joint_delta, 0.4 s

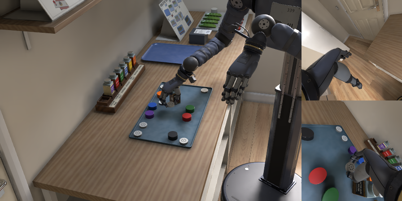R joints -22 28 3 114 0 -64 49, 383 -392 920, 0 0 -100, 83 -56 0, 31, tips 15 26 124, 24 71 125, 6 73 125, -9 41 58, -21 41 53. L joints 76 29 -63 107 48 -98 64, 565 84 1265, 0 0 -100, -100 0 0, 96, tips 15 12 123, 21 -106 124, 4 -106 125, -13 -107 122, -28 -104 102. Torso joints 908. Base. Camera 1422 618 1882, -56 -63 -54, -71 70 -7

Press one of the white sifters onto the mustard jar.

R501503502502505496498485t503529490i498485496m500484495r499501498l500501498 B500500500
